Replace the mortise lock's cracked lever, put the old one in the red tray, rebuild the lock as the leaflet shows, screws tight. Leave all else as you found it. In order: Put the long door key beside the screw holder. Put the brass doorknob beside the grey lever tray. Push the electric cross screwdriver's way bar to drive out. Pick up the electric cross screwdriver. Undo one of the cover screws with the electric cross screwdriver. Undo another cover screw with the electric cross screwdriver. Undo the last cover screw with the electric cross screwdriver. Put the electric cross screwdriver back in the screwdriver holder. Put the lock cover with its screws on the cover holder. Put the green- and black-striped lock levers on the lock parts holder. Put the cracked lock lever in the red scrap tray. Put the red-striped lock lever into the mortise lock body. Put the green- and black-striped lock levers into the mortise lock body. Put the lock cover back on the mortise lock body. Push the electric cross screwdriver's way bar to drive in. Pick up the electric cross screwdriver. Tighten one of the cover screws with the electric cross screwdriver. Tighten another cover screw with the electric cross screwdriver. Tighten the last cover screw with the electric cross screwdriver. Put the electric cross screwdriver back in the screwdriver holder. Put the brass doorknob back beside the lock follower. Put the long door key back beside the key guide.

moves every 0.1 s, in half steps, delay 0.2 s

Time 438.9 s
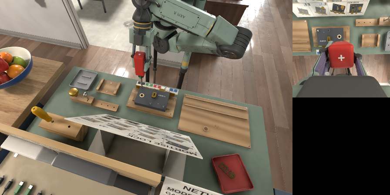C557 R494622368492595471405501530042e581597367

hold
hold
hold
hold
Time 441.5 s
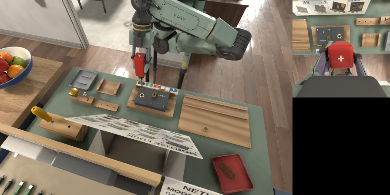C557 R494623367493597475405500530042e582598367

R535496419e529508528
R531500428e525506525
R527496449e515510510
R516502466e508512502
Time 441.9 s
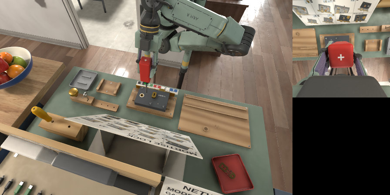C557 R502617350491596473405500532042e589598374

R508510482e505510502
R503510494
R500504500
hold
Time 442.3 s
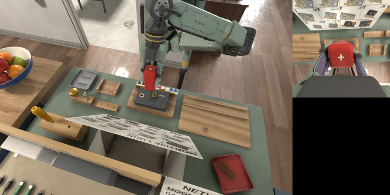C557 R505618344491596472405501532042e590600374

hold
R501498502
hold
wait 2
R500504500
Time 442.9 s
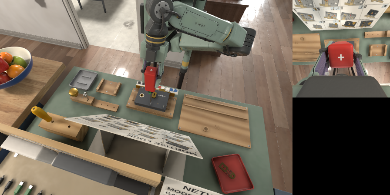C557 R505619344491596472405501532042e590601374

R499510498
R501512497
R500512500
R500512500
R500512500
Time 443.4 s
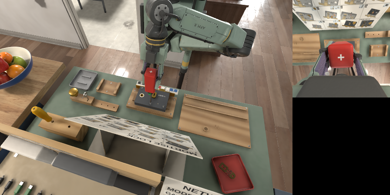C557 R505621344491596472405501532042e591602374

hold
R500514500
hold
hold
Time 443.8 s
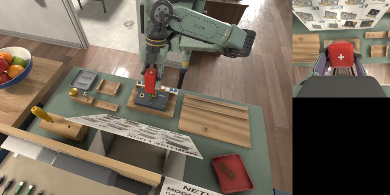C557 R505622344491595471405500532042e591602374

hold
hold
R502514499
hold
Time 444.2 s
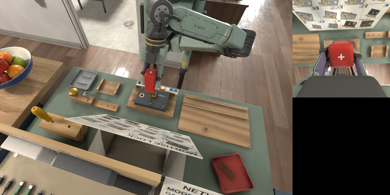C557 R505622344491595471405501532042e591603374

hold
hold
R500514500
hold
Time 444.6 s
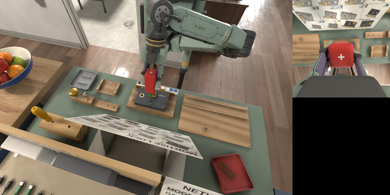C557 R505622344491595471405500532042e591603374

hold
hold
hold
hold
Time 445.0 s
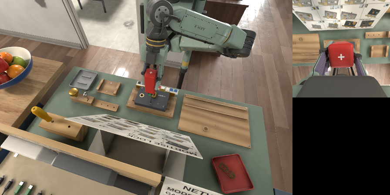C557 R505622344491595471405500532042e591603374

R502514499
hold
hold
hold
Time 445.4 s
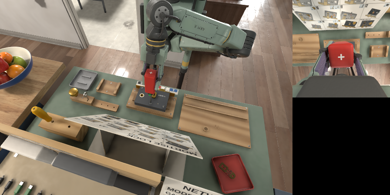C557 R505622344491595471405500532042e591603374

hold
R500514500
hold
hold
